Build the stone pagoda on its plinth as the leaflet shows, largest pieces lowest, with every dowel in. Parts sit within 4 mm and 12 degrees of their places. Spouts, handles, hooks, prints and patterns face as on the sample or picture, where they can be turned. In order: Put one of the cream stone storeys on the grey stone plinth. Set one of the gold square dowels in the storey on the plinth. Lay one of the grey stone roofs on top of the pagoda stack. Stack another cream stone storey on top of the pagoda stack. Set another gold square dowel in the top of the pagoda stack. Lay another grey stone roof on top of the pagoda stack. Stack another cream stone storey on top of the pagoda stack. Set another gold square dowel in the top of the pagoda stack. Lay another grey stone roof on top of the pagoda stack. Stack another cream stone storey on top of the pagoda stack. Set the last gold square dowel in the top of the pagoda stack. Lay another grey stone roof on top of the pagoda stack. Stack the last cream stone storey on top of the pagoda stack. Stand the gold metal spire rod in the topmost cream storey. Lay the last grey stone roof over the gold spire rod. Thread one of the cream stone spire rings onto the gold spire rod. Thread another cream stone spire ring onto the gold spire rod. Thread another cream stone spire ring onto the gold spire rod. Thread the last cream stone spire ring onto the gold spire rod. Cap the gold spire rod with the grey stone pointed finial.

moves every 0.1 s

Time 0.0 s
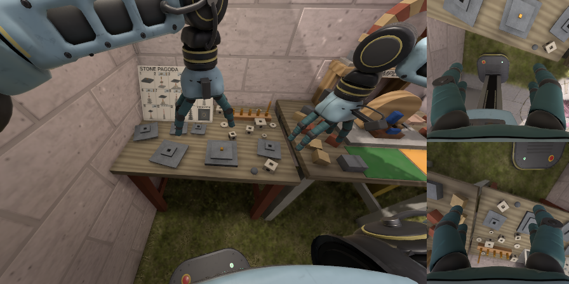C547 R575573321500600500403500477112t519434631i519566631m481566631r481434631e620529261 L496557320500600500597500523112t519566631i519434631m481434631r481566631e433515278

R499499499 L499499499
L496499500
L490499502
L478500506
L464500510
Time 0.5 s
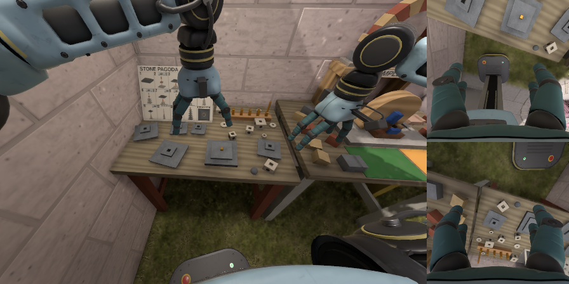C547 R574573321500600500403500477112t519434631i519566631m481566631r481434631e620529261 L493557321500600500597500523112t519566631i519434631m481434631r481566631e431515277

L451500514
L441500518
L436500520
L433500521
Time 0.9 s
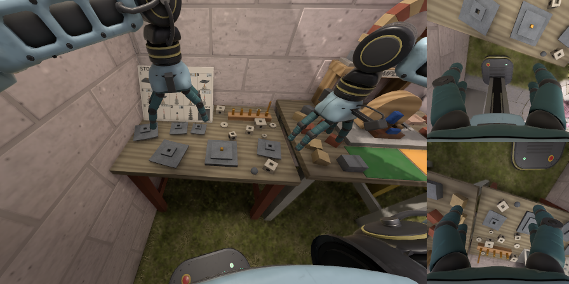C547 R575573321500600500403500477112t519434631i519566631m481566631r481434631e620529261 L476557327500600500597500523112t519566631i519434631m481434631r481566631e421518276

L435499520
L439499518
L450500515
L463500511
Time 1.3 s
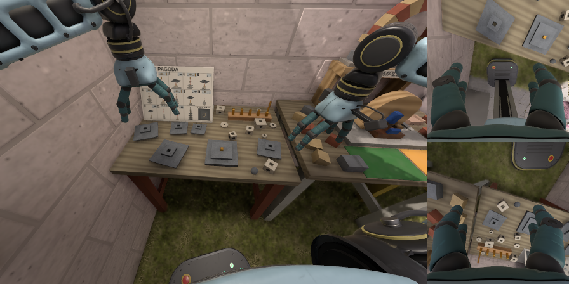C547 R575573321500600500403500477112t519434631i519566631m481566631r481434631e621529261 L457557333500600499597500523112t519566631i519434631m481434631r481566631e412521274

L478500506
L489499502
hold
hold
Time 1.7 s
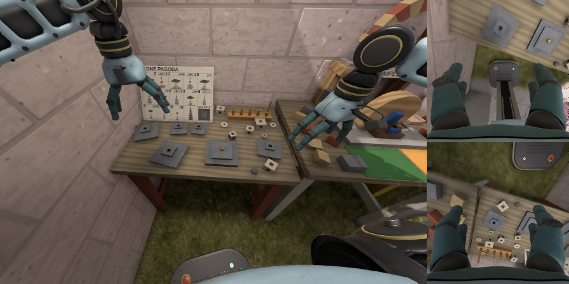C547 R575573321500600500403500477112t519434631i519566631m481566631r481434631e620529261 L451557335500600500597500523112t519566631i519434631m481434631r481566631e411521273

hold
hold
hold
L499499498
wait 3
B501499501
B505493506
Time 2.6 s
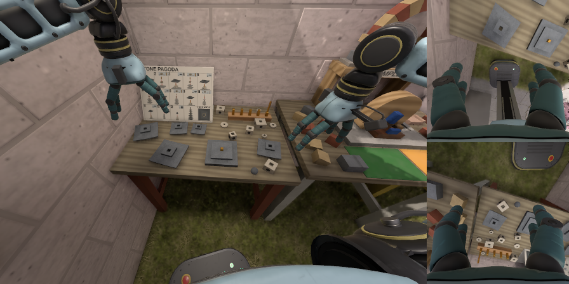C547 R575573321500600500403500477112t519434631i519566631m481566631r481434631e620529261 L451557335500600500597500523112t519566631i519434631m481434631r481566631e411521273

B512484516
B521472527
R503502502 B529463536
B535455543
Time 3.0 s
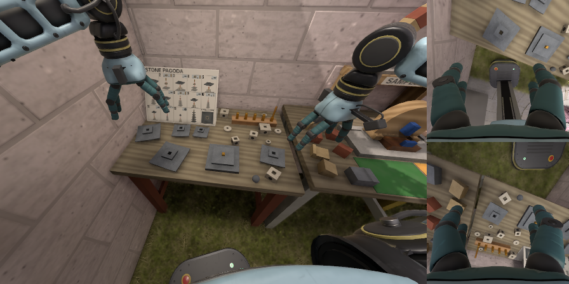C547 R575573322500600500403500477112t519434631i519566631m481566631r481434631e621529262 L451557336500600500597500523112t519566631i519434631m481434631r481566631e411521274

B539451547
B540450549
B539451548
B536455545
